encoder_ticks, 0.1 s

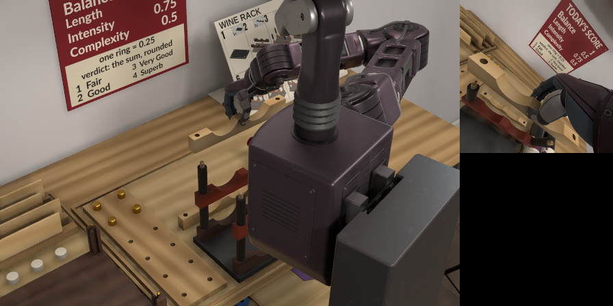R joints 64 83 -71 135 -132 73 -110, 413 -288 311, 0 0 -100, 98 -21 0, 17, tips 13 24 104, 20 54 105, 6 54 105, -9 35 47, -18 35 43. Torso joints 865. Base. Camera -387 739 1209, 50 -62 -61, -78 -62 -1
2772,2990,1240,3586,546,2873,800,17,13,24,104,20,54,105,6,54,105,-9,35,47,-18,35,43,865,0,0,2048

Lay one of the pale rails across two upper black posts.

2773,2992,1241,3589,546,2875,802,2,15,41,98,18,44,102,5,44,101,-8,35,47,-18,35,43,866,-4,1,2048
